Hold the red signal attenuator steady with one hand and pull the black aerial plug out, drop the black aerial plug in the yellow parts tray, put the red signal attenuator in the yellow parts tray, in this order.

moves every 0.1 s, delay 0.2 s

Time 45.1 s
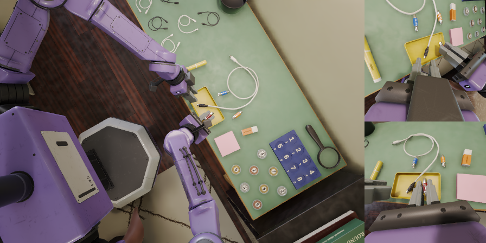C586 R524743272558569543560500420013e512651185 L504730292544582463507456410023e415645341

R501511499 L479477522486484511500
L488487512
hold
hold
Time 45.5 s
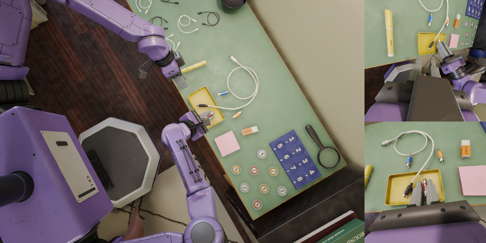C586 R524746272562568539553500415013e512654190 L498724299542581459526446420023e403644346

hold
hold
R500499500500500500514
R500500500500500500510
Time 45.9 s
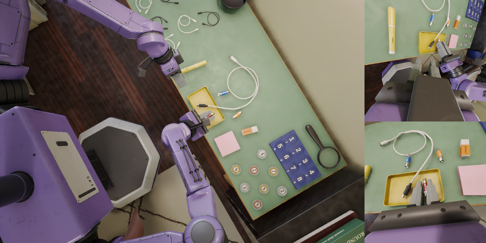C586 R524747272562568539553500415013e512655190 L498723299541581459527446421023e403644346

R500497500
R500486499
R500472497
R500457492
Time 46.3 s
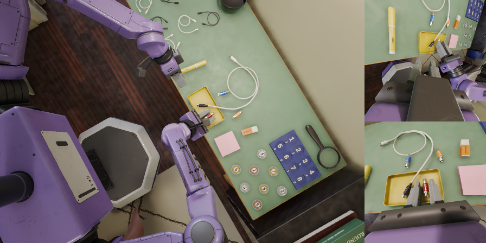C586 R525745272562568539553500415023e512654190 L498723299541581459527446421023e403644346

R499448486
R499446481e495461468
R499450480
R499465484
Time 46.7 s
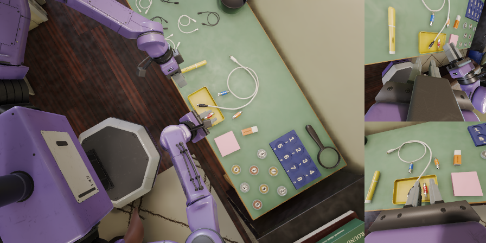C586 R524729268562568539553500415023e511644183 L498723299541581459527446421023e403644346

hold
hold
hold
hold
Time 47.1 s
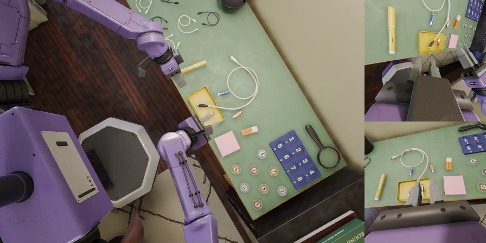C586 R524723265562568539553500415023e510638177 L498723299541581459527446421023e403644346

hold
hold
hold
hold
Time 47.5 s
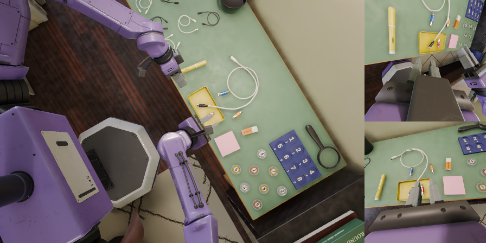C586 R524723265562568539553500415023e510638177 L498723299541581459527446421023e403644346

hold
hold
hold
hold
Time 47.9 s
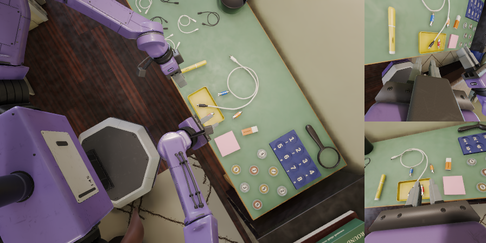C586 R524723265562568539553500415023e510638177 L498723299541581459527446421023e403644346

done
